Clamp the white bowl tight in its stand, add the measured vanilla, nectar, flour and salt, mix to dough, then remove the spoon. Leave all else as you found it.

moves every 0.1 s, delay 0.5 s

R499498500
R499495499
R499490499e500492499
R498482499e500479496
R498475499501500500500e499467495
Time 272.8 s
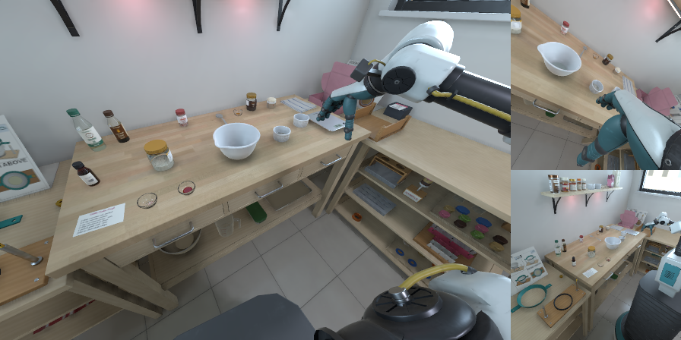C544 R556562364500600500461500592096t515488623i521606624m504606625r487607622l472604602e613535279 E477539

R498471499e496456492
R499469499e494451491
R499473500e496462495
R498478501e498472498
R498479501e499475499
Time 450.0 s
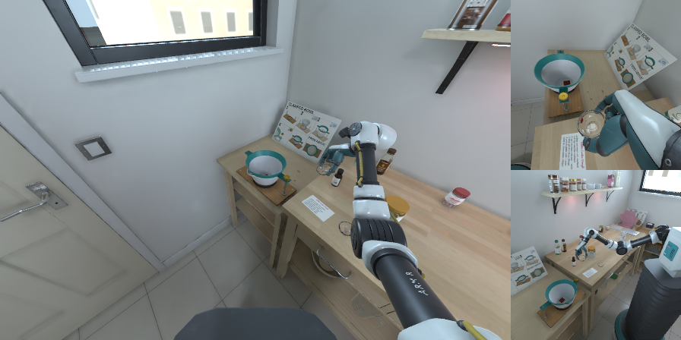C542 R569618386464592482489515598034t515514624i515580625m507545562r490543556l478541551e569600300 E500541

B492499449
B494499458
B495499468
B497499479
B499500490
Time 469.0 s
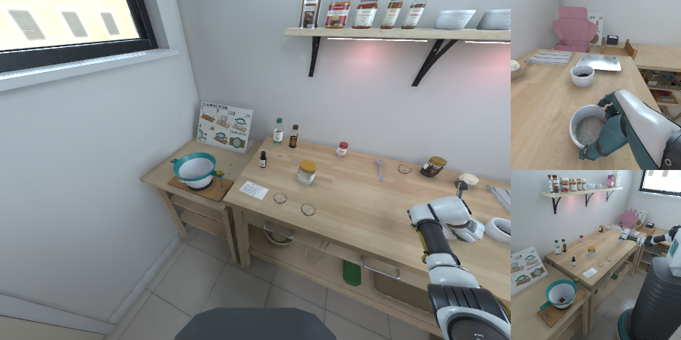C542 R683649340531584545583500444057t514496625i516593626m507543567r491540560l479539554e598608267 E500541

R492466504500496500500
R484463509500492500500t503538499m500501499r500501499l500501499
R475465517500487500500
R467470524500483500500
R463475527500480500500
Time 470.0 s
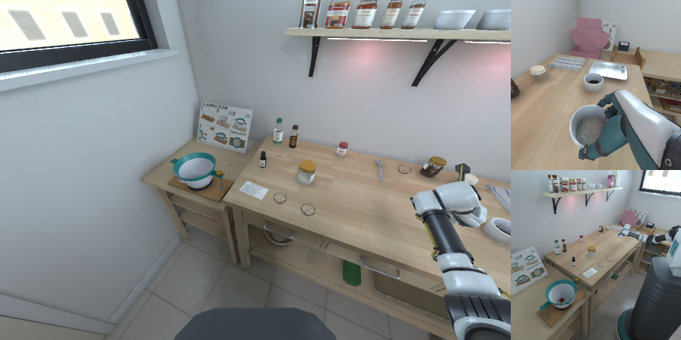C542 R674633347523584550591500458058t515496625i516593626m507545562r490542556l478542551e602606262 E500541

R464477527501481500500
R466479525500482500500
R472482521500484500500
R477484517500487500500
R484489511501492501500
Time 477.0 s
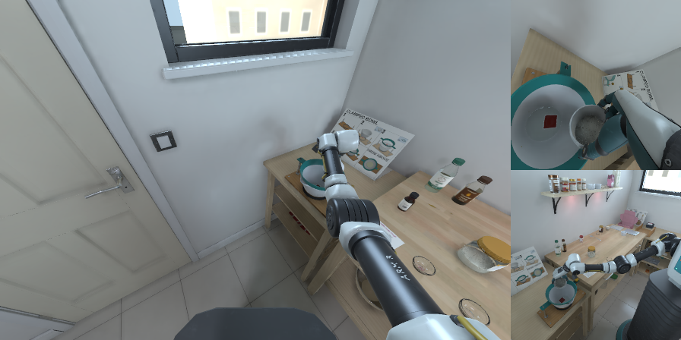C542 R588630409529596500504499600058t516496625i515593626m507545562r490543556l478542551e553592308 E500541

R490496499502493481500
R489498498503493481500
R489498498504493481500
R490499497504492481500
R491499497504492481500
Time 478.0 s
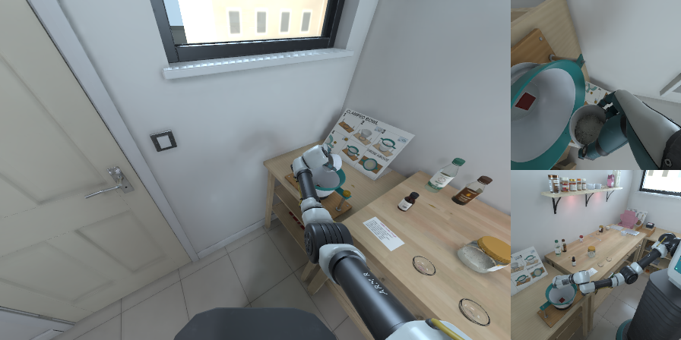C542 R582628410580557519478499597058t516496625i515593626m507545562r490543556l478542551e541607300 E500541

R493503495507492482500
R493504494507492482500
R494503494508493482500
R495504495507494484500
R495503496506494487500
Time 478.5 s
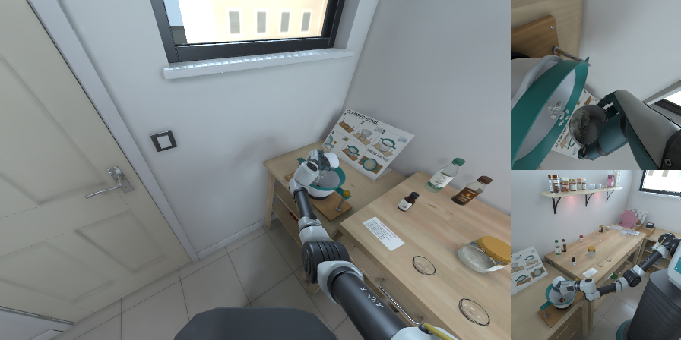C542 R579628409590528533466499594058t516496625i515593626m507545562r490543556l478542551e541616292 E500541

R496500497505495491500t499537499
R498500497503497494500
hold
R499497499
hold
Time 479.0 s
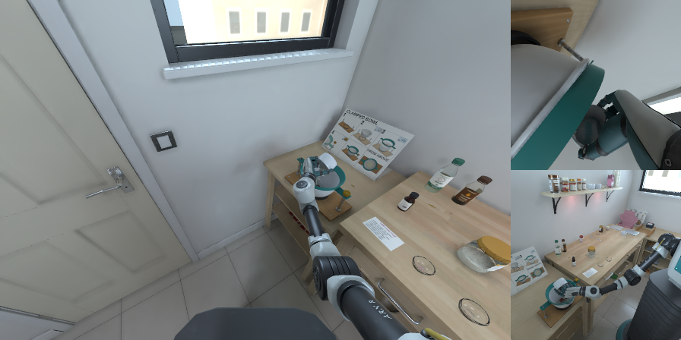C542 R576630407589496546454500589058t516496625i515593626m507545562r490543556l478542551e547621286 E500541

hold
hold
hold
hold
hold
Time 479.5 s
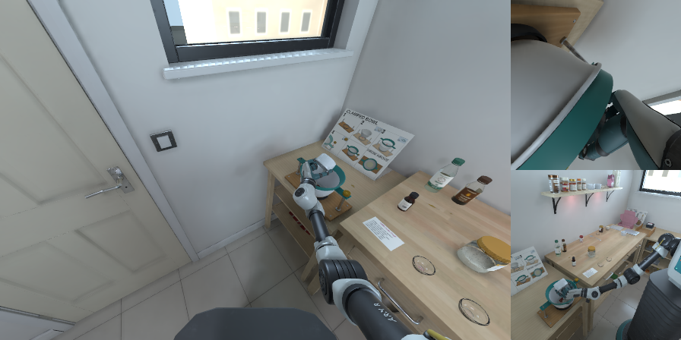C542 R575631407586486549450500587058t515496625i515593626m507545562r490543556l478542551e550622284 E500541

hold
hold
hold
hold
hold
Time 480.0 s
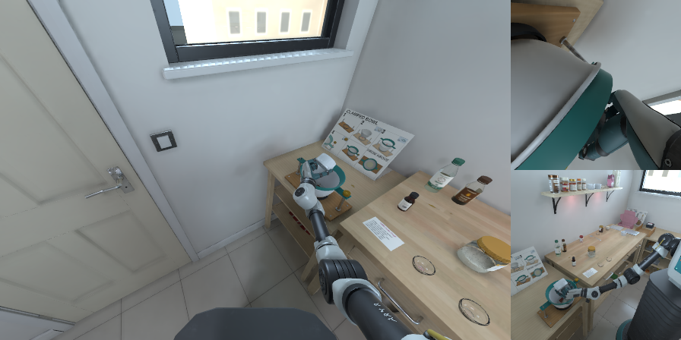C542 R575630407586486549450500587058t515496625i515593626m507545562r490543556l478542551e550622284 E500541

hold
hold
hold
hold
hold
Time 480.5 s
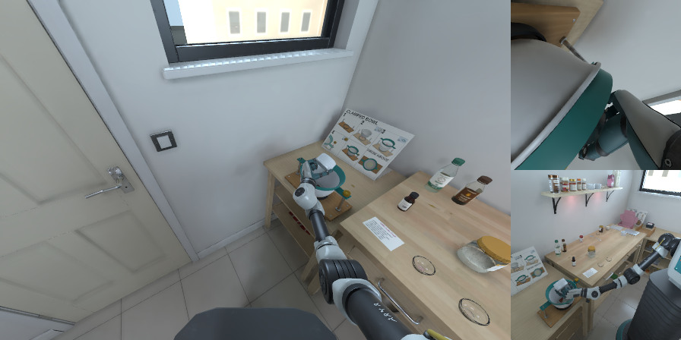C542 R575630407586486549450500587058t515496625i515593626m507545562r490543556l478542551e550622284 E500541

hold
hold
hold
R500496500499502503500
R501494501497504508500
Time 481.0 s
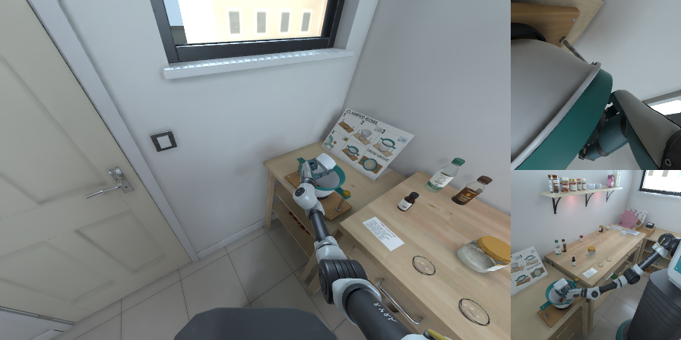C542 R575630407586486549450500587058t515496625i515593626m507545562r490543556l478542551e550622284 E500541

R502492502495505512500
R504492502493506515500
R505491503492507517500
R504491503492508517500
R504492503493508517500
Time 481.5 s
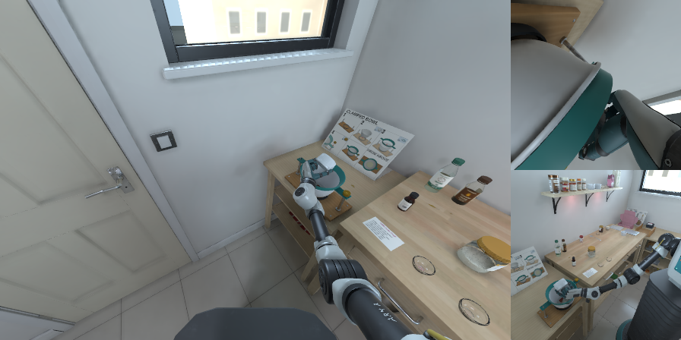C542 R575630407587487548451500587058t515496625i515593626m507545562r490543556l478542551e550622285 E500541

R505493502494507517500
R506494502494507518500
R507494501494507518500
R506494501495507518500
R507495501495508518500
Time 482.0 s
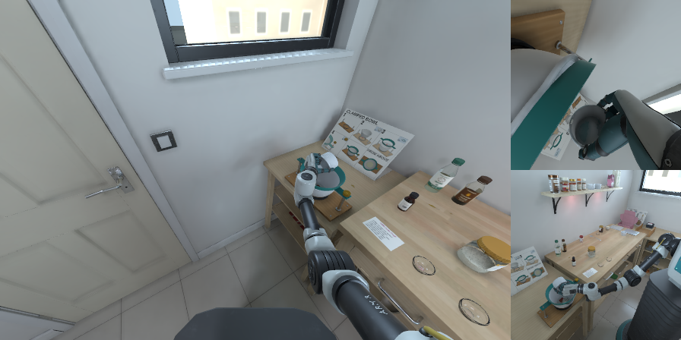C542 R578629409591516539461499592058t515496625i515593626m507545562r490543556l478542551e543618289 E500541

R507495501496508518500
R508496500496507518500
R508497499497507519500
R508497499498507519500
R507497499498508518500
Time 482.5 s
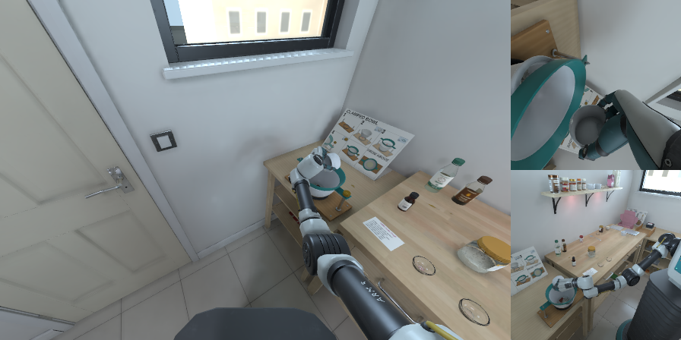C542 R581628410585547525473499596058t515496625i515593626m507545562r490543556l478542551e541611297 E500541

R507498499498507518500
R507498498498507518500
R506498497499507518500
R504496497500508519500t502537500
R503497497501507519500
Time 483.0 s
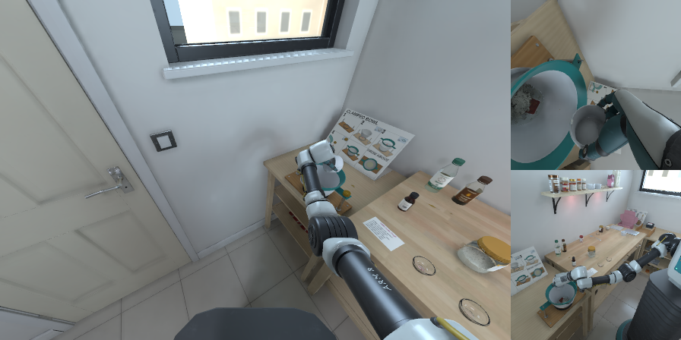C542 R585629410567573511486499599058t515496625i515593626m507545562r490543556l478542551e545602304 E500541

R503496497501507518500
R505496495501508518500
R510492491502511516500
R516490487502514513500
R522487482502516509500
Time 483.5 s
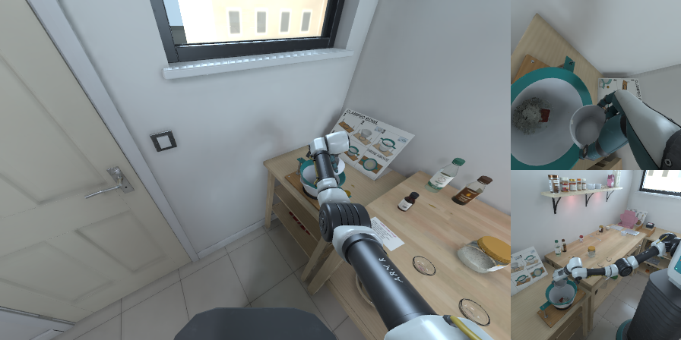C542 R587630409541591501499499600058t515496625i515593626m507545562r490543556l478542551e551594308 E500541

R526484480502518506500
R529483478501520505500
R529483478501520504500
R530483478502519504500
R530483478502519504500
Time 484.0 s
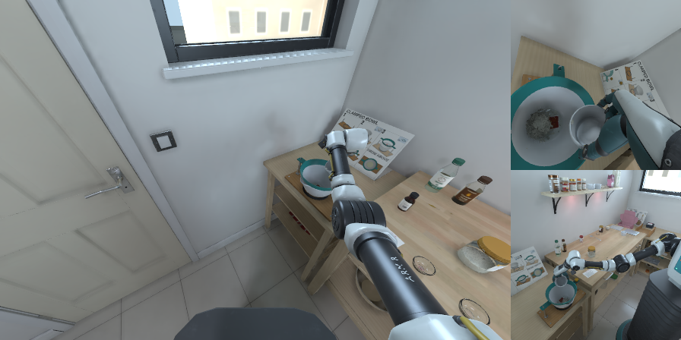C542 R591628406512599499517499599058t515496625i515593626m507545562r490543556l478542551e558592307 E500541

R529483479502519504500
R529483478502520504500
R529483478501519504500
R529483478501519504500
R528483478502519504500
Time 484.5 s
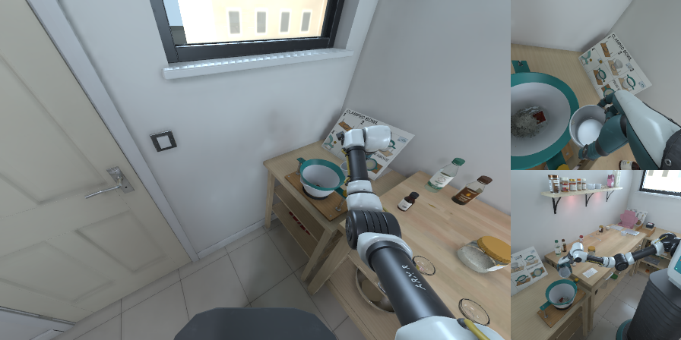C542 R605621396502600500548499588058t515496625i515593626m507545562r490543556l478542551e566597303 E500541

R528483478502519504500
R529483478501519504500
R528483479501519504500
R524485481501517504500
R519488484501514503500
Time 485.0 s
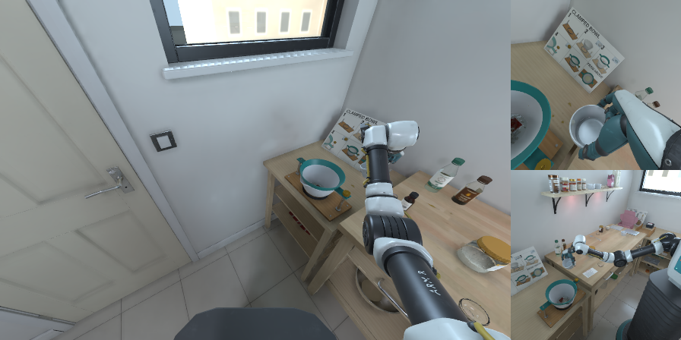C542 R621614386495600503575502566058t515496625i515593626m507545562r490543556l478542551e575596300 E500541

R514491488501510502500
R508493492501506501500
R503495495
hold
hold
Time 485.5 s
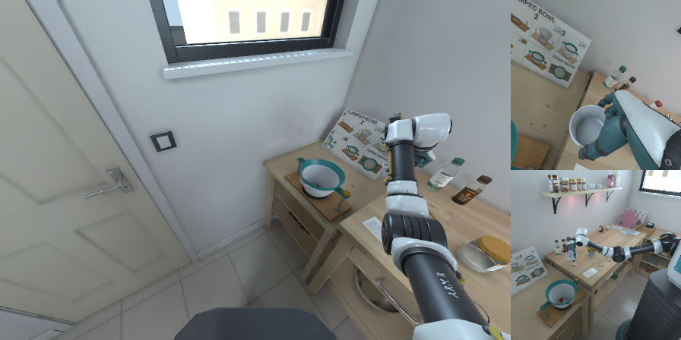C542 R635607377489599509592507539058t515496625i515593626m507545562r490543556l478542551e583592297 E500541

hold
hold
B500500499
B497497494
B492492485
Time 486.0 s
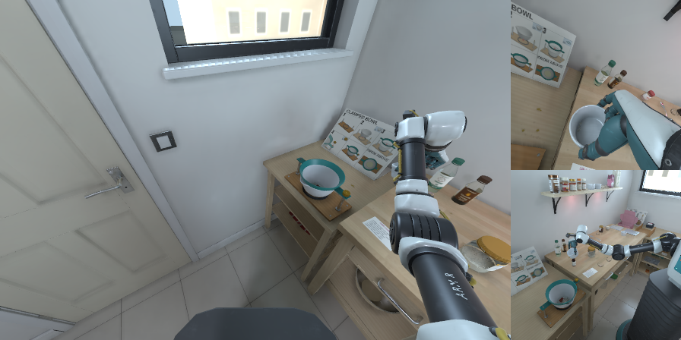C542 R640605373488599511595508529058t515496625i515593626m507545562r490543556l478542551e586590297 E500541

B487487475
B482482465
B477478457
B473476451
B471474446
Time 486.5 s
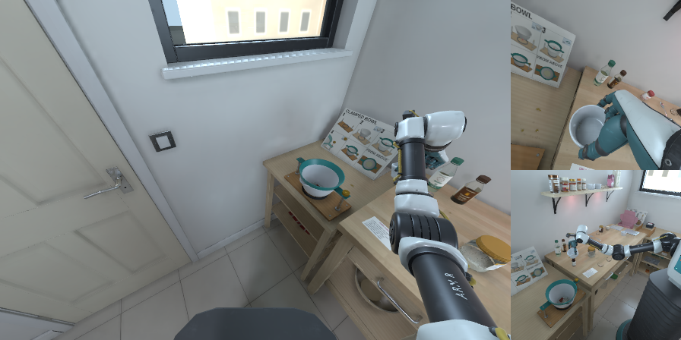C542 R640605373488599511595508529058t515496625i515593626m507545562r490543556l478542551e586590296 E500541

B469472442
B468471440
B468471441
B470472443
B472474447
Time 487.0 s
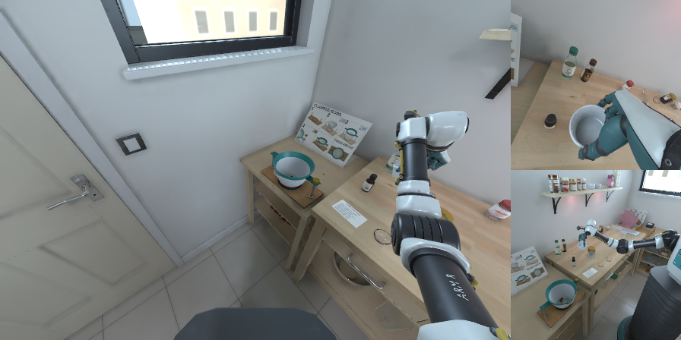C542 R640605372488599511595508529058t515496625i515593626m507545562r490543556l478542551e586590295 E500541

B474477452
B478480458
B483484467
B488488476
B493493486
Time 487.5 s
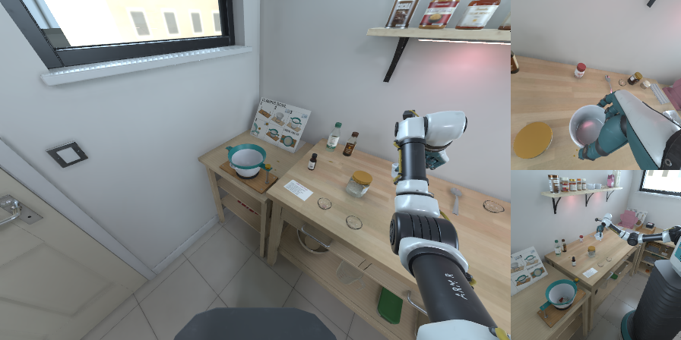C542 R639605373488599511595508529058t515496625i515593626m507545562r490543556l478542551e585590297 E500541

hold
hold
hold
hold
hold
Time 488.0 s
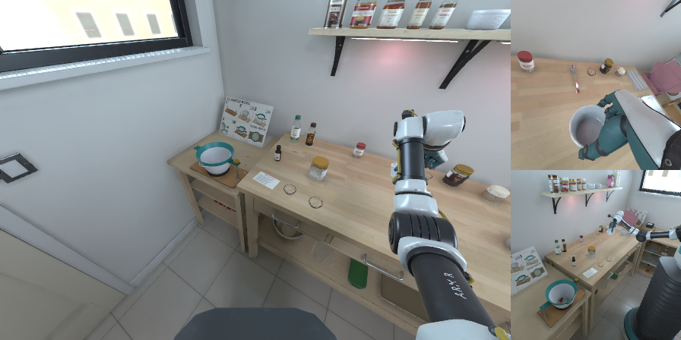C542 R639604374488599512595508529058t515496625i515593626m507545562r490543556l478542551e584590298 E500541

hold
hold
hold
hold
R505502493502504499500
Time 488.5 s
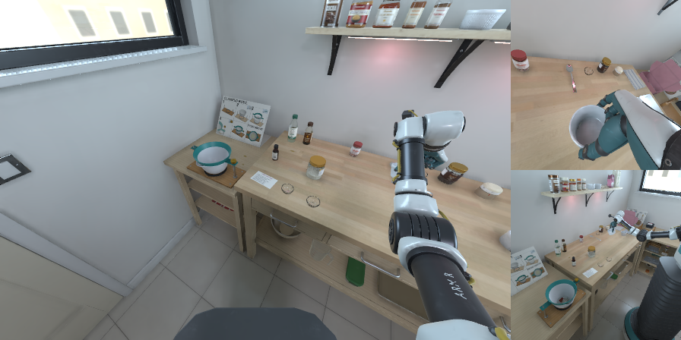C542 R639605373488599511595508529058t515496625i515593626m507545562r490543556l478542551e586590296 E500541

R513508485504509498500
R521514477506514497500
R525516474507516497500
R526518472507518497500
R526519472507518497500
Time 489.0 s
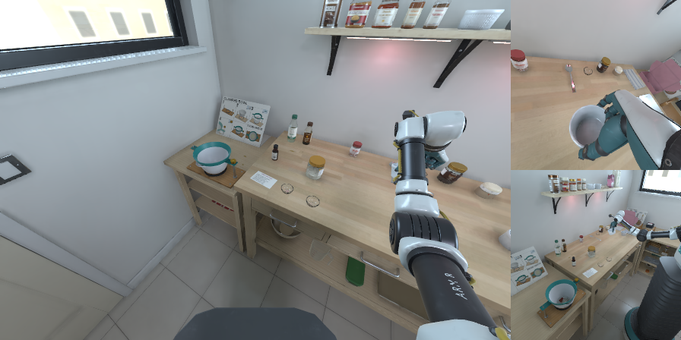C542 R640605373488599511595508529058t515496625i515593626m507545562r490543556l478542551e585590297 E500541

R526519473507518497500
R526519473508518496500
R526519473508519496500
R525519473507518497500
R526519473507519497500
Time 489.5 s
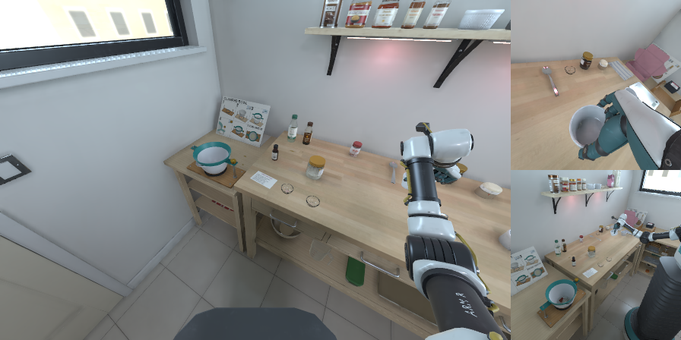C542 R651612364496597523600502507058t515496625i515593626m507545562r490543556l478542551e593598285 E500541

R526519473508519496500
R526519473508518496500
R526518474507518496500
R526519474507518497500
R524520475507517497500
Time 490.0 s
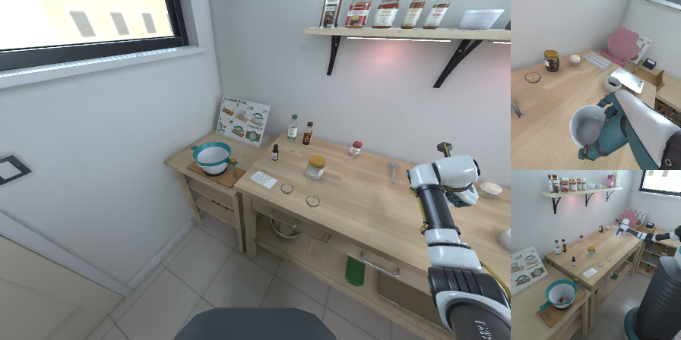C542 R665624352511593534597498475058t515496625i515593626m507545562r490543556l478542551e600603272 E500541

R519523479506514497500
R512526486504510498500
R504524493502505499500
R500518497
R499511499
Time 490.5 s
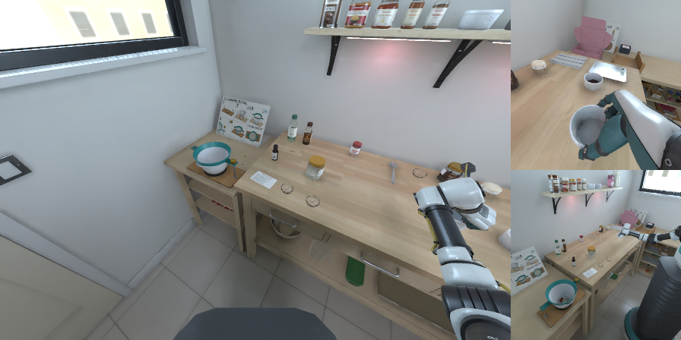C542 R680634340528587540584498445058t515496625i515593626m507545562r490543556l478542551e602605265 E500541

R498507499
R498502499
hold
hold
hold
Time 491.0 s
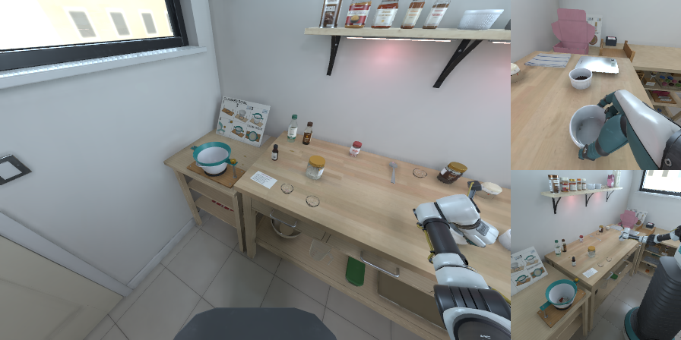C542 R687647333537584541574500433058t515496625i515593626m507545562r490543556l478542551e600607266 E500541

hold
Rt500528501i502471499
Rt500509501i501490501
Rt500499500i500501500
Rt501498500i500502500
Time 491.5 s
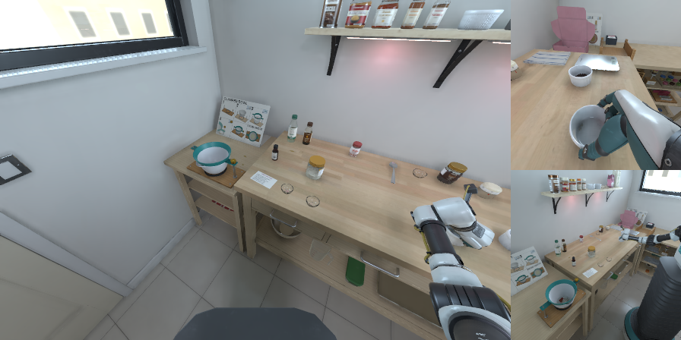C542 R687649334537584541574500433058t515496625i515593626m507545562r490543556l478542551e599607267 E500541

hold
hold
hold
Rt500501501
hold
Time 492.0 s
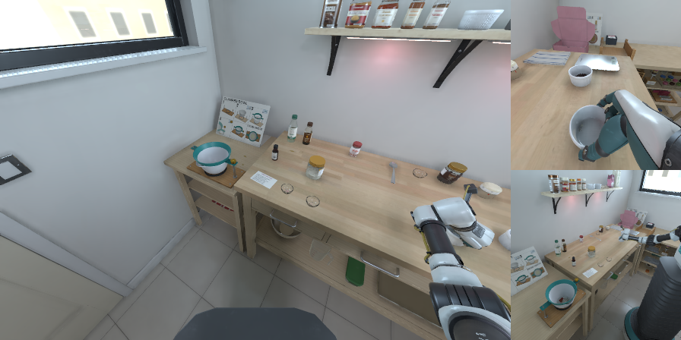C542 R687649334537584541574500433060t515494624i515594626m507545562r490543556l478542551e599607267 E500541

hold
R498497498t499502501
R495489495
R492479491t499502501
R489466488i499498501
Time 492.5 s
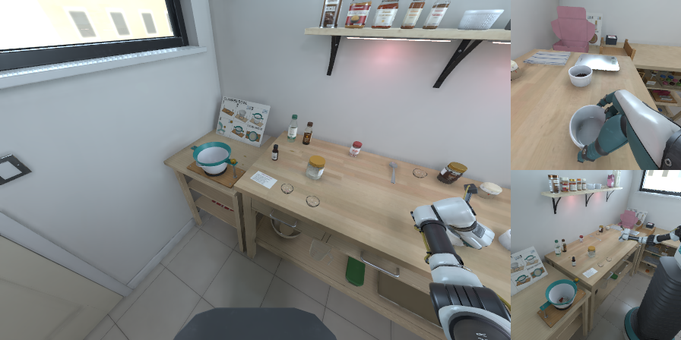C542 R687649334537584541574500433064t515492624i515596625m507545562r490543556l478542551e599607267 E500541

R486459489i500502500m500499502r500499502l500499501
R479462498501494500500i500503500m500498507r500498504l500499503
R470472508501487501500m500498507r500498507l500499504
R462486514501483501500i500502500m500499507l501498506
R458494518501481501500m500500505
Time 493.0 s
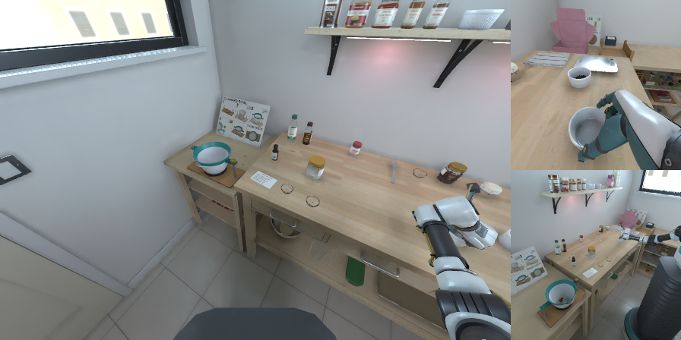C542 R685646332537584541574500433062t515493625i515596626m507545562r490543556l478542551e601607263 E500541

R457499519501479501500m500501504r500500502l500500502
R457499519502479501500r500500502l500500502
R457499519502479501500r500500502
R457499519502480501500r500500502
R457500519501480501500
